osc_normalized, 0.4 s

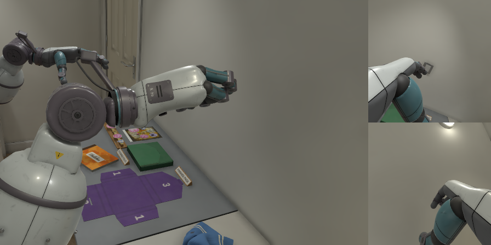R 775 -419 526, 84 39 -37, 54 -66 53, 43, tips 22 13 151, 22 99 146, 8 54 93. L 662 200 408, 46 -78 -42, -89 -38 -25, 119, tips 22 31 142, 30 -143 145, 6 -143 147. Base. Camera 462 -886 713, 45 80 -40, 89 -45 9

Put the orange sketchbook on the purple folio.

[0.076, 0.343, -0.307, -0.286, 0.054, 0.356, 0.37, 0.002, 0.012, -0.017, -0.003, 0.004, 0.002, -0.001, 0.000, -0.009, 0.009, 0.069, -0.303, 0.244, 0.109, 0.059, -1.00, -0.006, -0.001, 0.000, 0.000, 0.000, 0.006, 0.000, -0.007, -0.001, 0.000, 0.000, 0.000]
